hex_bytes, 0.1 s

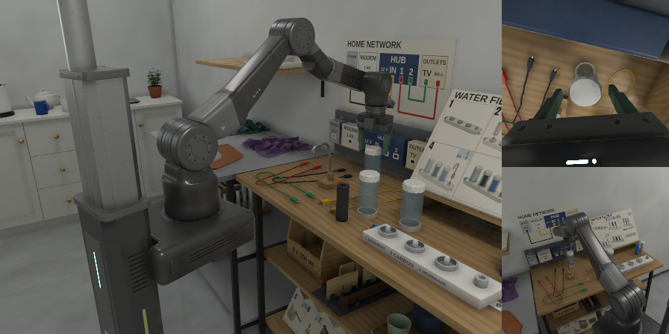R 411 410 1342, 0 100 0, 71 0 -71, 80. Base. Camera 1344, -1 33 94, 100 3 0

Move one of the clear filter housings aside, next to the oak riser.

8017FF83A800800800454800800800
